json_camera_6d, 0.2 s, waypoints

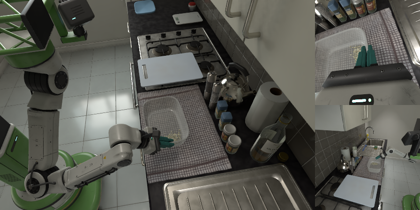R 50 157 809, 80 21 56, 16 83 -53, 7. Camera 796, -6 -64 -76
{"arm": {"position": [0.050, 0.157, 0.809], "rotation": [0.575, -0.518, -0.633, 0.160, 0.830, -0.534], "gripper": 0.007}}

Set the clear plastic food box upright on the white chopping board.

{"arm": {"position": [0.050, 0.156, 0.809], "rotation": [0.576, -0.521, -0.630, 0.168, 0.830, -0.532], "gripper": 0.000}}
